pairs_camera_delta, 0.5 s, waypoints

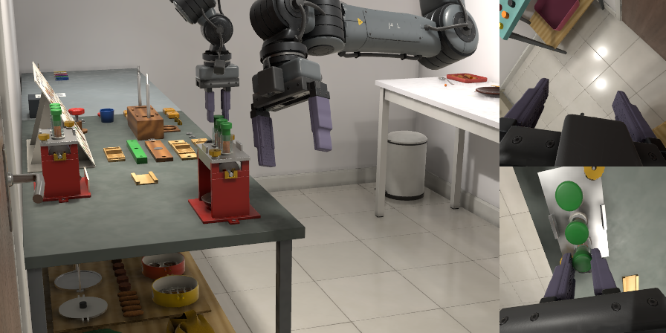R -77 -121 1801, 0 96 27, -96 8 -27, 26. L 62 -23 1063, 9 97 -21, -72 21 66, 94. Base. Camera 593, 0 -96 -27

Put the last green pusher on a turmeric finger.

R: position x=+0 y=+1 z=+0 rotation rx=-0.1 ry=+0.0 rz=+0.0 grip=+10 | base forward=+0 left=+0 turn_left=+0.0
